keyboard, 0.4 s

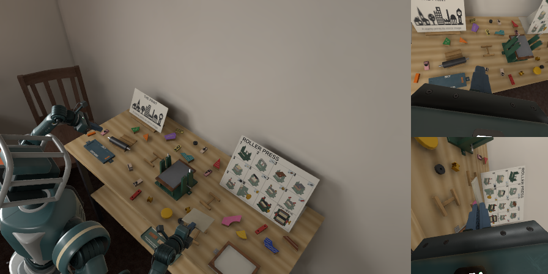R 2 1150 649, 45 42 79, 22 -91 36, 4. L -466 1019 1085, 62 71 33, 47 0 -88, 0. Base. Camera 1298, 3 69 72, 100 -5 0

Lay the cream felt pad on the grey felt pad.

R> x3 B 0 -5 0.0
